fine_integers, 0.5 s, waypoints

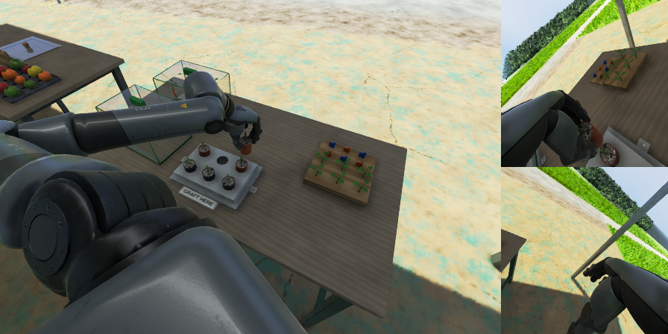R 514 -304 1319, 0 0 -100, 100 0 0, 96, tips 17 -13 122, 29 106 123, 6 107 125, -18 107 121. L 396 455 974, 0 0 -100, -100 0 0, 32, tips 17 -20 123, 25 -68 125, 6 -69 125, -13 -42 57. Base. Head 52 50. Camera 98 60 1446, 40 50 -77, 78 -62 0
51360,-30369,131878,-22207,-22202,-4,9600,1684,-1270,12194,2906,10595,12350,560,10699,12462,-1797,10678,12109,39635,45521,97435,22194,-22232,69,3220,1656,-1986,12344,2544,-6819,12483,560,-6893,12489,-1348,-4213,5697,0,0,0,8994,8730

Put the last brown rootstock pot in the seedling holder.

51364,-30368,131875,-22216,-22208,-1,9600,1682,-1267,12195,2905,10593,12351,560,10697,12462,-1797,10676,12109,35051,52873,92957,22197,-22213,-16,1772,1749,-3127,12144,2547,-6246,12368,560,-6218,12291,-1325,-4139,5747,-8,1,6,8984,8729
